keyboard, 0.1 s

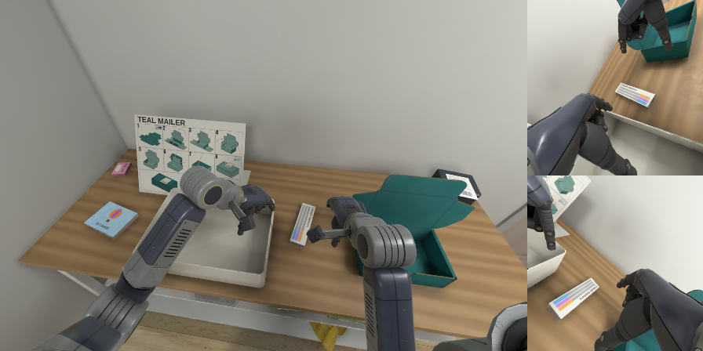R 186 498 334, 1 97 24, 3 -24 97, 65, tips 15 -8 124, 15 101 125, 6 44 75, -10 40 66, -21 39 59. L -15 510 354, 2 100 2, -76 3 -65, 71, tips 15 12 123, 15 -105 124, 6 -44 75, -10 -40 66, -21 -40 59. Base. Camera 658, 0 69 72, 100 0 0

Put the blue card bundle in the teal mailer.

R> x1 B 2 13 0.9
